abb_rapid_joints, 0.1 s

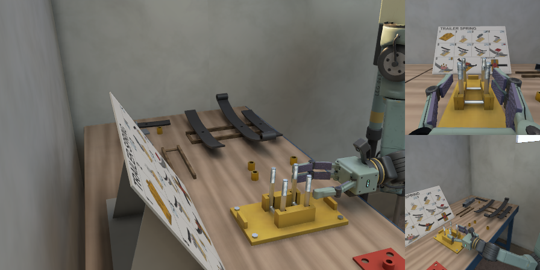R joints -104 2 67 125 113 58 48, 743 154 84, 97 -25 2, -25 -97 -1, 80. Torso joints 619. Base. Camera 1307 678 515, -46 -80 -39, -86 51 -3
MoveAbsJ [-103.7,2.2,67.1,124.9,113.0,57.7,47.6], vmax, fine, tool0;
g_MoveTo 79.9;
Set_torso [619.1];
Set_base [0.0,0.0,0.0];

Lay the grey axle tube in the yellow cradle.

MoveAbsJ [-95.0,1.7,58.1,125.0,113.3,58.2,47.7], vmax, fine, tool0;
Set_base [0.2,0.0,0.0];
